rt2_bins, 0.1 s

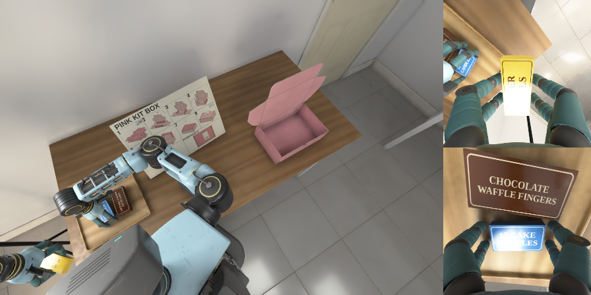R 439 43 22, 0 0 -100, -96 28 0, 97, tips 19 -57 131, 19 57 131, -19 57 131, -19 -57 131. L 385 214 160, 0 0 -100, -34 94 0, 39, tips 19 27 130, 19 -28 131, -19 -28 131, -19 27 131. Base. Camera -6 -144 898, 23 -34 -91, -81 -58 1

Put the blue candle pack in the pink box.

0 128 128 128 128 128 128 56 128 128 128 128 128 128 128 128 128 128 128 128 128 128 128 128 128 128 201 128 128 128 128 128 128 128 128 128 128 128 128 128 128 128
